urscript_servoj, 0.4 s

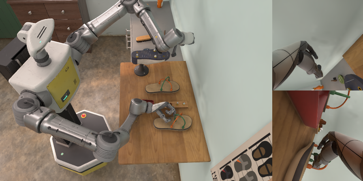R joints 82 21 -107 91 -7 -69 48, 722 98 43, 87 -33 -35, 38 92 8, 13, tips 16 30 122, 18 71 123, 7 47 80, -11 44 71. L joints 108 73 -107 104 60 -98 60, 660 482 288, -28 64 -72, -90 -44 -4, 13, tips 16 -30 122, 18 -72 124, 7 -47 80, -11 -43 71. Torso joints 655. Base. Camera 690 -472 1063, -19 55 -81, 95 32 0
servoj([1.4294, 0.3623, -1.8630, 1.5941, -0.1228, -1.1987, 0.8411]) # right
rq_move(223) # right
set_thumb([0.016, 0.030, 0.122]) # right
set_index([0.018, 0.071, 0.123]) # right
set_middle([0.007, 0.047, 0.080]) # right
set_ring([-0.011, 0.044, 0.071]) # right
servoj([1.8864, 1.2729, -1.8724, 1.8235, 1.0464, -1.7147, 1.0530]) # left
rq_move(223) # left
set_thumb([0.016, -0.030, 0.122]) # left
set_index([0.018, -0.072, 0.124]) # left
set_middle([0.007, -0.047, 0.080]) # left
set_ring([-0.011, -0.043, 0.071]) # left
set_torso([0.655])
set_base([0.000, 0.000, 0.0000])

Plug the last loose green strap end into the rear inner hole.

servoj([1.4545, 0.3622, -1.8572, 1.5572, -0.0302, -1.1548, 0.7801]) # right
set_index([0.018, 0.072, 0.124]) # right
set_ring([-0.011, 0.043, 0.070]) # right
set_thumb([0.017, -0.030, 0.122]) # left
set_middle([0.007, -0.046, 0.080]) # left
set_ring([-0.011, -0.043, 0.070]) # left
set_base([0.000, 0.000, -0.0002])
